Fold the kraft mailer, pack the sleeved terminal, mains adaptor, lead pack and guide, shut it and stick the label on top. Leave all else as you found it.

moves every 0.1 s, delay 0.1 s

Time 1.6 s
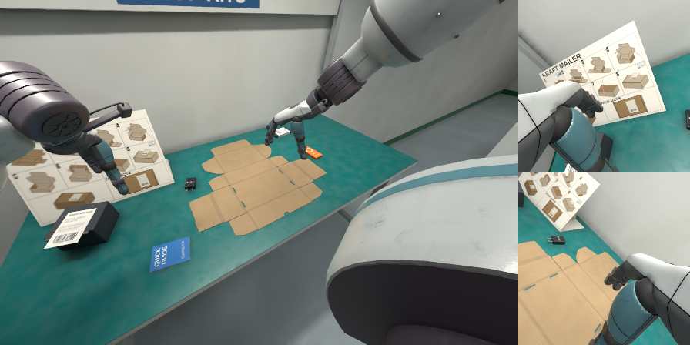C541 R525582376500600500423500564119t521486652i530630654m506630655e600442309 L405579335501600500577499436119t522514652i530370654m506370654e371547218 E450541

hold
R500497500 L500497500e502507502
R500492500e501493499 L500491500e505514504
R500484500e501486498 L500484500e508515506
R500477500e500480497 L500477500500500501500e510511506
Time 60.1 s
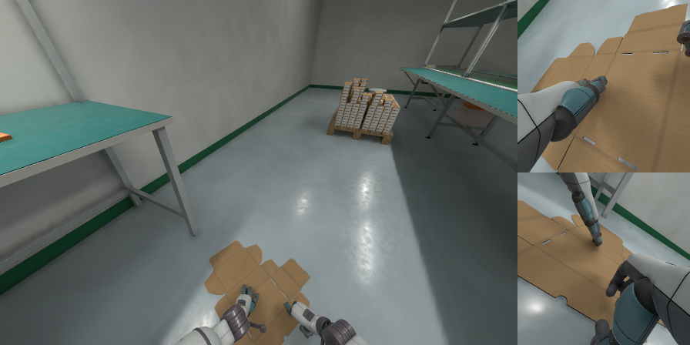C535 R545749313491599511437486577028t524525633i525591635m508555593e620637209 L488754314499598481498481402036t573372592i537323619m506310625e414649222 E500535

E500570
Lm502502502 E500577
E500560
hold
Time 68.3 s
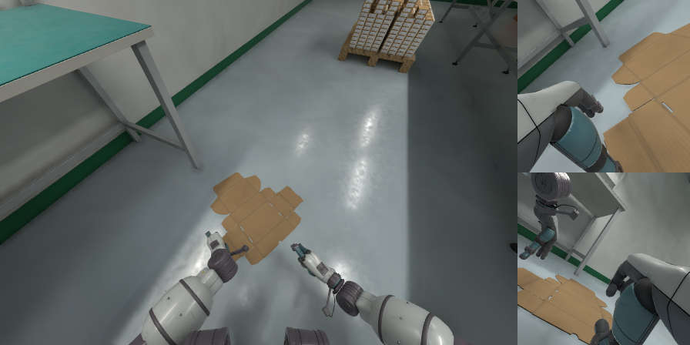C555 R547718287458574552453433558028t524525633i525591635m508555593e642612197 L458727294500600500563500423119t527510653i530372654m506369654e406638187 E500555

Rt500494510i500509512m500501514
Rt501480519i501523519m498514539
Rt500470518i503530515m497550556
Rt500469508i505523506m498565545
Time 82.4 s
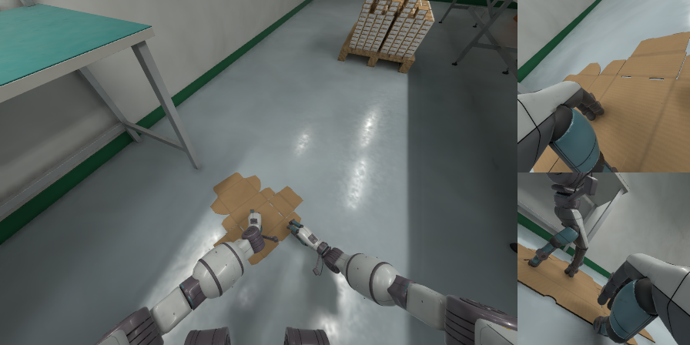C555 R549741321457575551452433557022t521537653i529579655m506580654e624625230 L501744325500600502509502400111t521508653i530377654m506377655e425645224 E500555

R500501500500500500500 L500501500500500500500t501497501
hold
hold
hold
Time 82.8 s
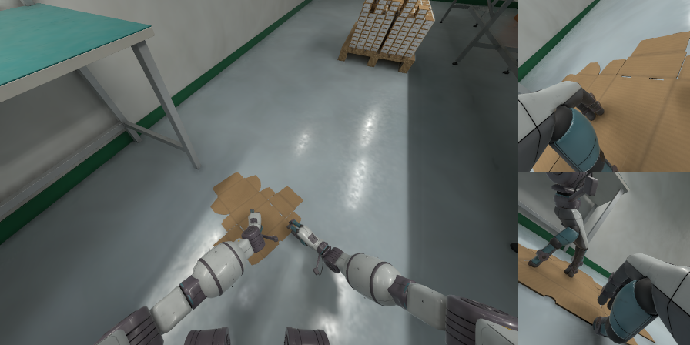C555 R549741321457575551452434557023t521536653i529579655m506580654e624625230 L501744325500600502509502400110t521507653i530377654m506377655e425645224 E500555

hold
R496503503 L499502500501500500500
R493504506 L499503499
R494504506
R496505503t500496502 L500503499501499500500
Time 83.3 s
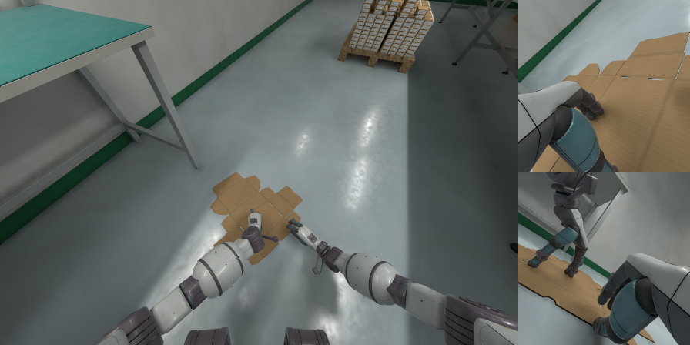C555 R548741322457575551452434557023t521536653i529579655m506580654e623625231 L501744325500600502509502400110t521507653i530377654m506377655e425645224 E500555

hold
R497505502501501501500
hold
Lt502498500
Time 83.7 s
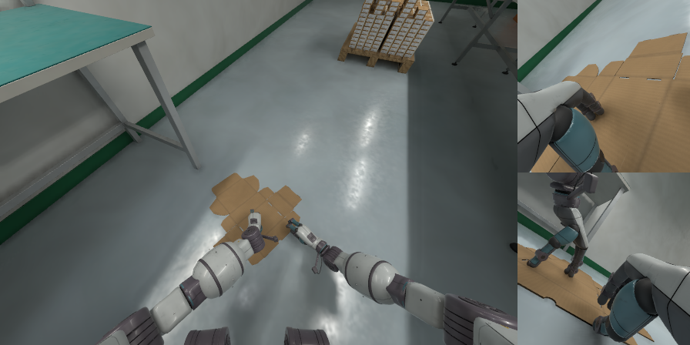C555 R548741322458575551452434557023t521536654i529579655m506580654e623625231 L501744325500600502510502401110t520507653i530377654m506377655e425645224 E500555

R497505502t500495500
R498504502502500502500 Lt503498500
R498502501503500503500t500496500
R499501500504500503500
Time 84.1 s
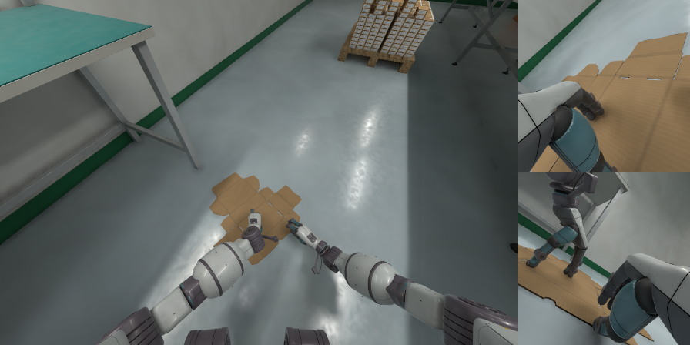C555 R548741322457574551452433557023t521536653i529579655m506580654e623626231 L501744325500600502510502401110t521507653i530377654m506377655e425645224 E500555

R499500499504500503500 Lt503498501
R500499499504500503500
R500497499505500504500t500500501
R501496499505500504500t500501500
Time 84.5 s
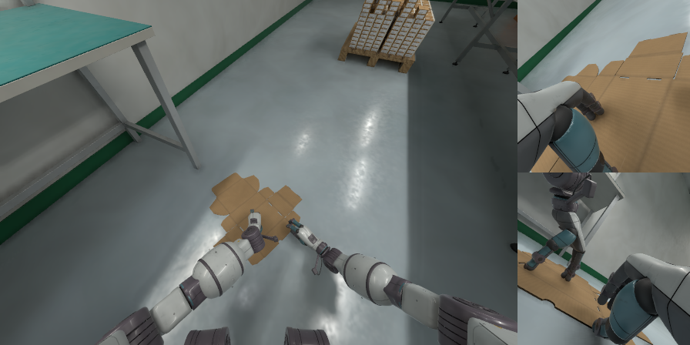C555 R548740322454570555455429554026t521533654i529579655m506580654e621627231 L501744325500600502510502400110t521508653i530377654m506377655e425645224 E500555

R501496499505500504500t501503500
R500496499505500504500t501503499
R500497498505500504500t500503499
R501498499503500503500
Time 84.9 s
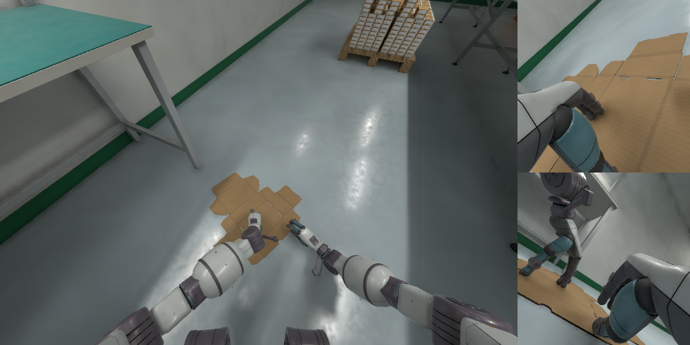C555 R548738321450563560459422548025t521535654i529579655m506580654e618629230 L500744325500600502510502400110t521508653i530377654m506377655e425645224 E500555

Lt503497501
hold
hold
hold
Le493497508
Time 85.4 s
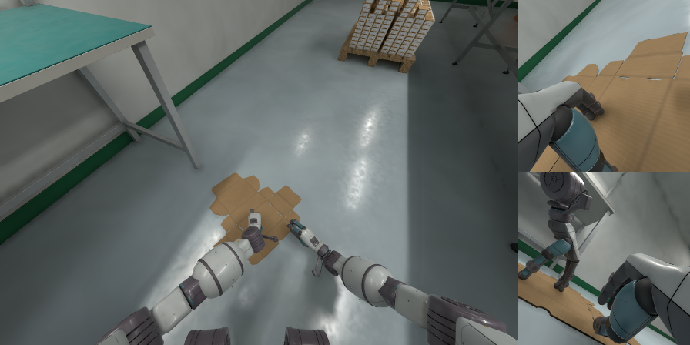C555 R548737321449560561461420546023t521537653i529579655m506580654e617630231 L500744325500600502510502400110t521507653i530377654m506377655e425645224 E500555

Le486494519
Le483492524
Le485491525
Le486490525
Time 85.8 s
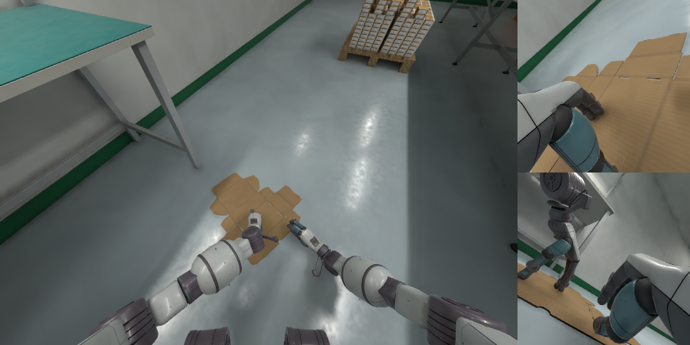C555 R548737321449560561461420546023t521537653i529579655m506580654e617630230 L500744325500600502510502400110t521507653i530377654m506377655e419642233 E500555

Le488490526
Rt500499500i500501500m500501500 L500503499t504498501e489490526
R503497496t500496500i500505500m500504500 L500492495501498500500e488492514
R509494490t500492500i500508500m500508500 L499477488501495500500e487496498
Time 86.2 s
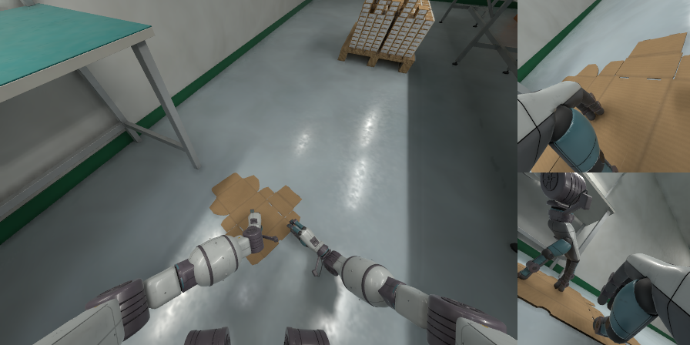C555 R548737321449560561461420546023t521536653i529579655m506580654e617630230 L500744325500600502510502400109t521507653i530377654m506377655e415638242 E500555

R511491485t500490500i500510500m500510500 L500474477501489500500t500501500e492502483
R509491483t500489500i500511500m500511500 L498483467500484500500t498502499e500507474
R506493481t500489500i500511500m500511500 L498493460499481500500t497502499e507510468
R505492481t500491500i500508500 L497496459499480500500e510510467
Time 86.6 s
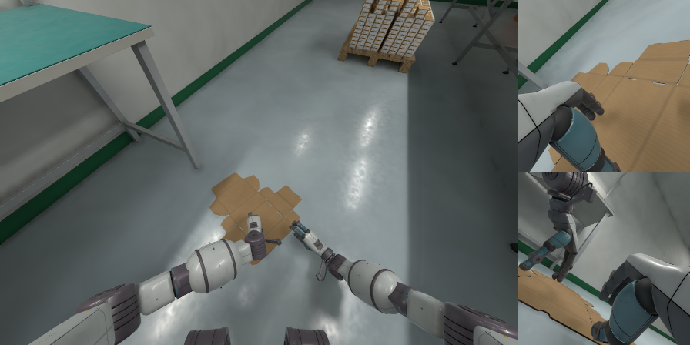C555 R552734315449560561461420546047t521525653i529592655m506592654e624626224 L500735314500600502527502404109t523507654i530377654m506377655e412640233 E500555

R504492481 L498498458499480500500e512510467
R504492481 L498500459499480500500e514510467
R505493481 L498501458499480500500e516509467
R505493481 L498501459499480500500e518508463
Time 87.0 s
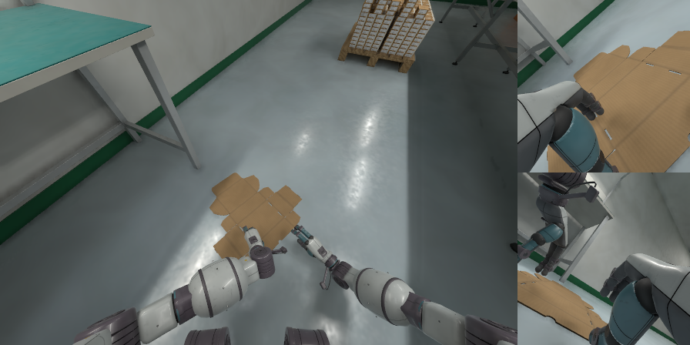C555 R553730308449560561461420546060t521518653i530598655m506598654e629623220 L499734299501600501550501413110t522507653i530377654m506377655e415643223 E500555

R503494487 L499500470499485501500e516506469
L499500486499493501500e510503484
R500500499
L500501500
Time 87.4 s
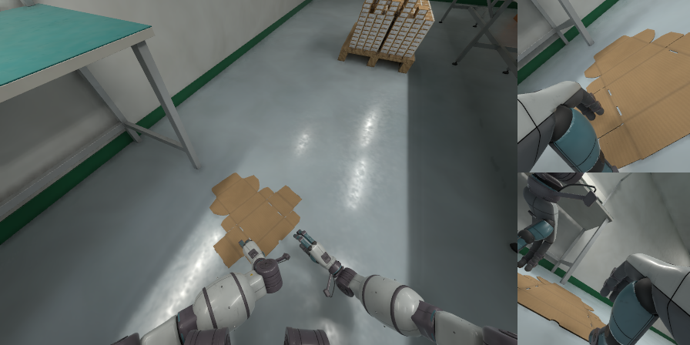C555 R555728302449560561461420546060t521518653i530598655m506598654e632621217 L498734287500600501567500425110t522508653i530377654m506377655e420645211 E500555

hold
hold
hold
L501500499
hold
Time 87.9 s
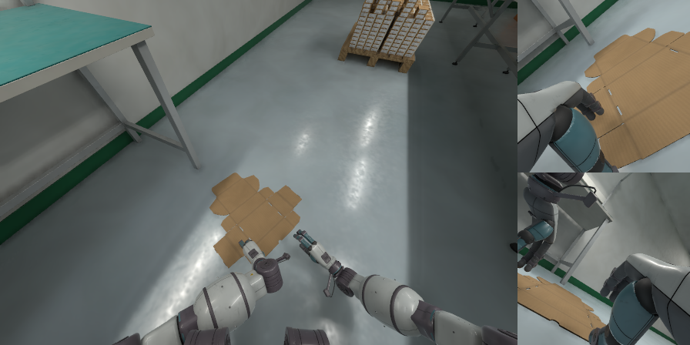C555 R555728302449560561461420546060t521518653i530598655m506598654e632621217 L498735287500600500567500425110t522508653i530377654m506377655e421645211 E500555

hold
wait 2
Lt500501500i499498500m500511499
Lt500503500i496496500m500536489
Lt500505499i494495499m501559464
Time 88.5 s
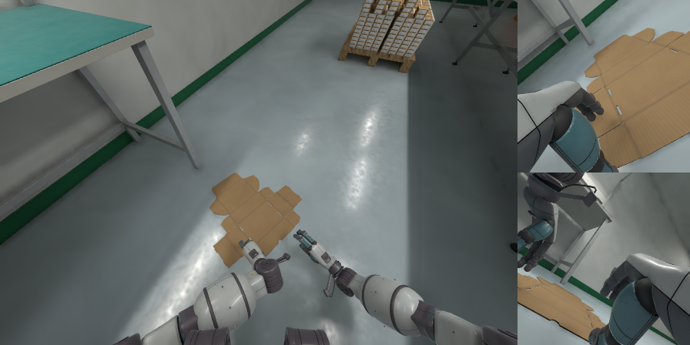C555 R555728302449560561461420546060t521518653i530598655m506598654e632621217 L498735287500600500567500425108t522508653i529376654m506384654e421645211 E500555

Lt500505499i494496499m503553449
Li497498499m500530458
Li497498499m501510474
Lm501503491
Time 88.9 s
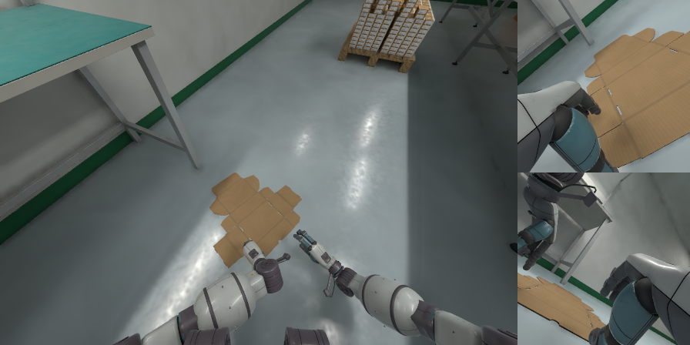C555 R555728302449560561461420546060t521518653i530598655m506598654e632621217 L498735287500600500567500425085t521514652i523372653m508445599e421645211 E500555

Lm501500494
Lm500500497
L500504500t500493502i499502501
L500516500t500490502i499506502
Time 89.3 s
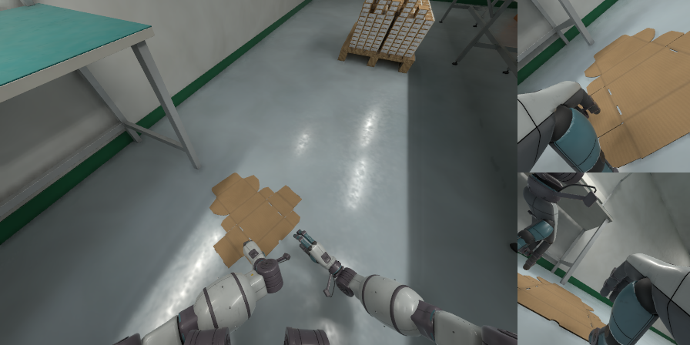C555 R555728302449560561461420546060t521518653i530598655m506598654e632621217 L498735287500600500567500425085t522514652i522371653m508445594e421645211 E500555

L500523500t500487501i500509501
L500516500t500488500i500510501
L500505500t500491499i500510500
Lt500491500i500509500
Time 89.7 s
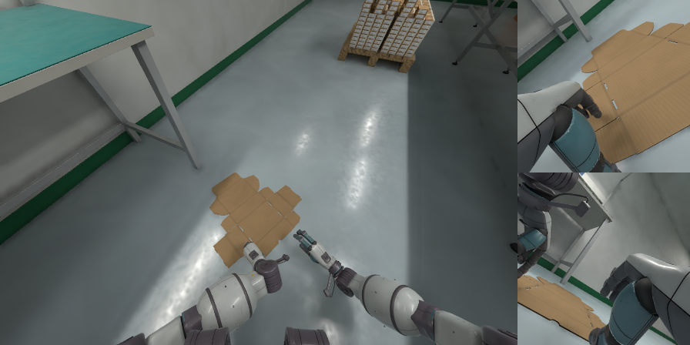C555 R555728302449560561461420546060t521518653i530598655m506598654e632621217 L498741287500600500567500425064t522498654i522382655m508446593e423646211 E500555

Lt500495500i500510500
Lt500495500i500505500
Li500505500
Lt500495500i500504500m500500499
L500501500t499500500i500501500
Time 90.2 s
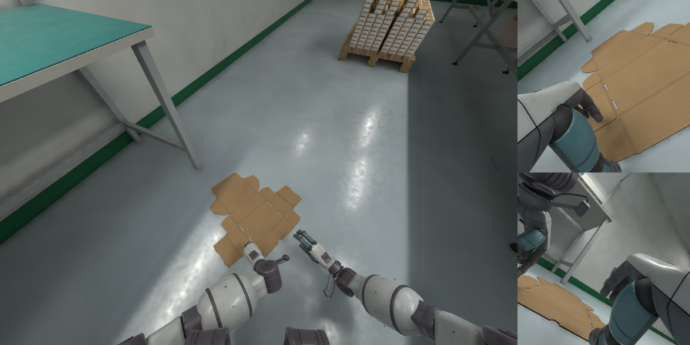C555 R555728302449560561461420546060t521518653i530598655m506598654e632621217 L498741287500600500567500425051t522491653i522392655m508446593e423646211 E500555

L500503501t500498500i500502499
L500505502t500496495i500505493
L499505502t500495494i500506492
L499505501t500496493i500504492
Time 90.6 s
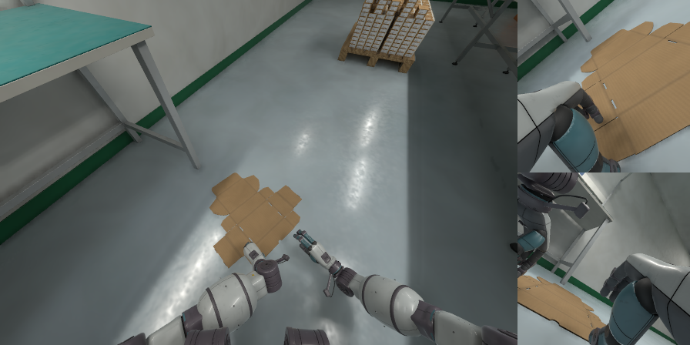C555 R555728302449560561461420546060t521518653i530598655m506598654e632621217 L498743287500600500567500425045t522487652i522398653m508446593e424646211 E500555

L500504501i501502494
L501503501t501497496i500501500
Lt501492497i501507499m500500498
Lt500499497i500501500m500500501
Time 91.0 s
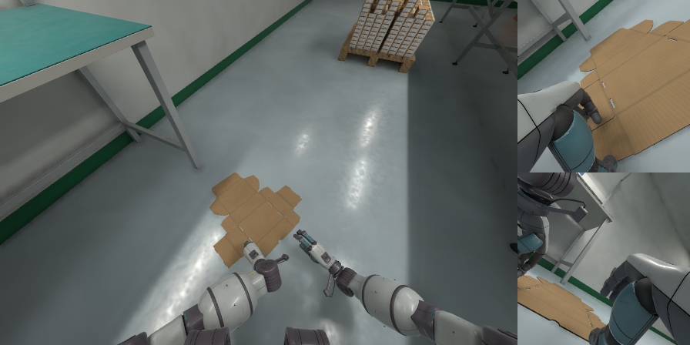C555 R555728302449560561461420546060t521518653i530598655m506598654e632621217 L498744287500600500567500425038t522483645i522402644m508446593e425646212 E500555

Lt500497500i501504498m500500499
Lt500494500i501506498m500500496
Lt500502499i500497499m500500501
hold
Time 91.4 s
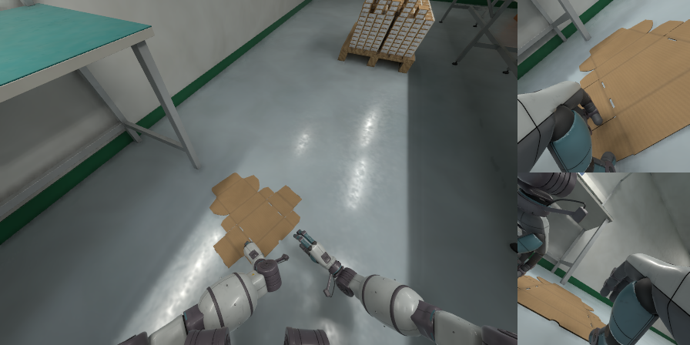C555 R555728302449560561461420546060t521518653i530598655m506598654e632621217 L498744287500600500567500425030t522477643i523408643m508445591e425646212 E500555

Lm500500503
hold
L499501500t499502503i499497504
L499503500
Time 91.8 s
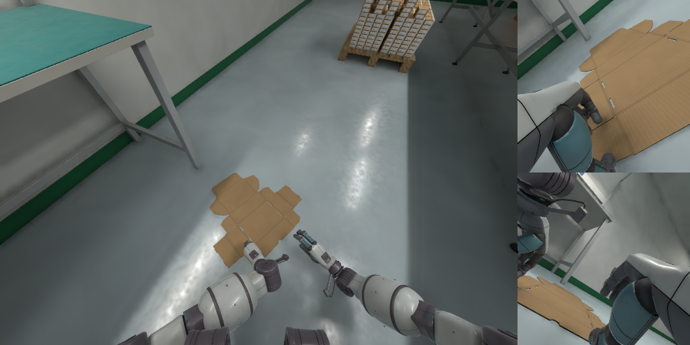C555 R555728302449560561461420546060t521518653i530598655m506598654e632621217 L498744287500600500567500425036t522481642i523403643m508446593e425646212 E500555

L500504500e499500504
L501504500t500501501
L500503501t500501501
L500502500
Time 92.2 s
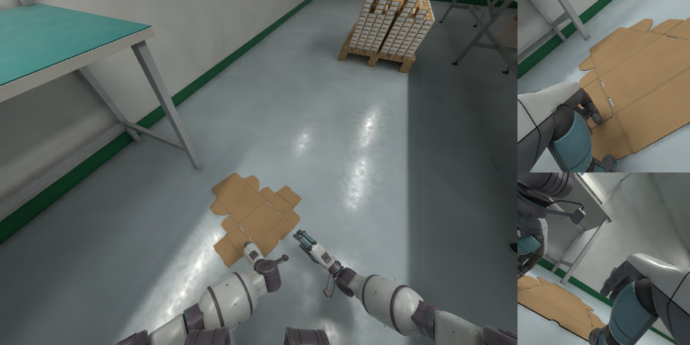C555 R555728302449560561461420546060t521518653i530598655m506598654e632621217 L498746287500600500567500425039t522483645i522400647m508446593e425646213 E500555

Li500500501
L500502500
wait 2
L500503500t501497495i501502496
L500504500t502495492i502504492
L500504500t502496492i502505492
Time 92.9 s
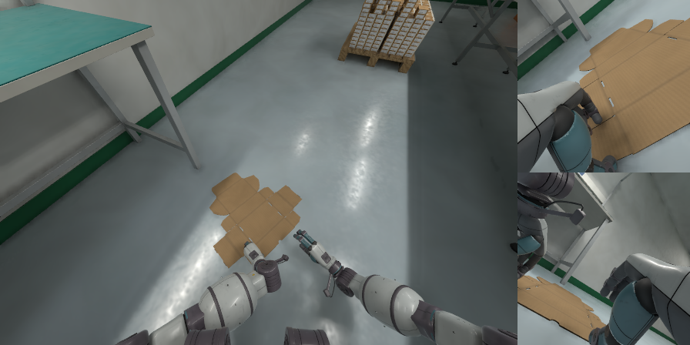C555 R555728302449560561461420546060t521518653i530598655m506598654e632621217 L498746288499600501567501425039t522483645i522401646m508446593e425646213 E500555

L500502501t501499497i502504492
Lt500499500i500501500
Lt500495499i500504500m500500498
Lt501497495i500502498m501500500
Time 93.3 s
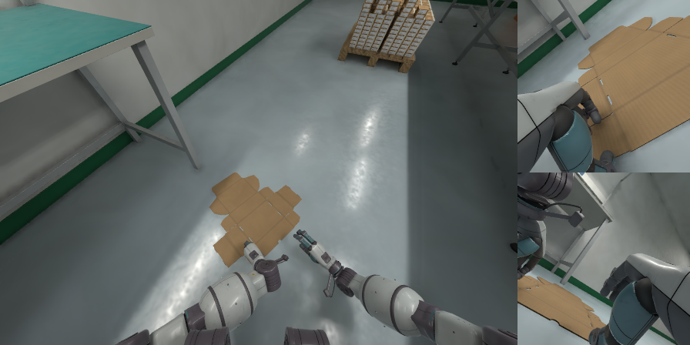C555 R555728302449560561461420546060t521518653i530598655m506598654e632621217 L498747287500600500567500425032t523478638i524406638m508446593e425646213 E500555

Lt500499500i500501499
Lt500497500i500504498m500500498
Lt500500498i500500499m499500501
Lt500498499i500501499m499500500
Lt501501497i500498499m500500502
